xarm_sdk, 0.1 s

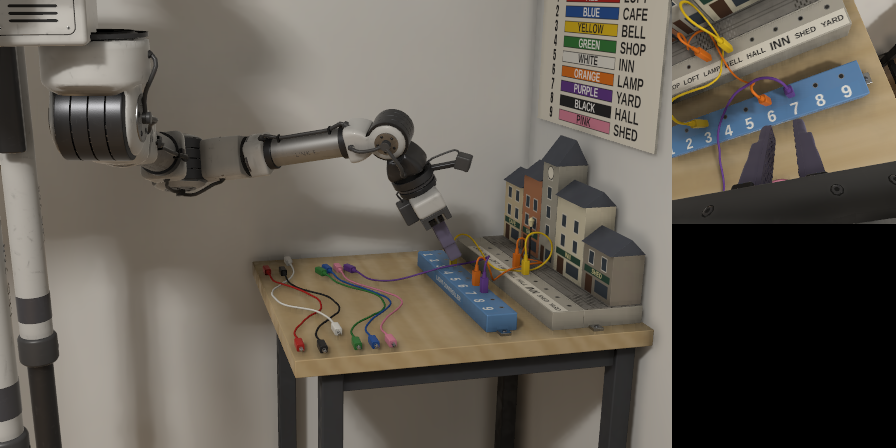R 776 191 107, 49 5 -87, -7 -99 -9, 21. Base. Camera 318 -1146 517, 19 95 -25, 98 -19 0
arm.set_servo_cartesian([776.1, 190.8, 106.7, -173.8, -28.7, -7.2])
arm.set_gripper_position(160)
base.move(0.0, 0.0, 0.0)

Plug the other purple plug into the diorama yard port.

arm.set_servo_cartesian([753.9, 221.3, 111.6, -169.5, -16.6, -15.4])
arm.set_gripper_position(245)
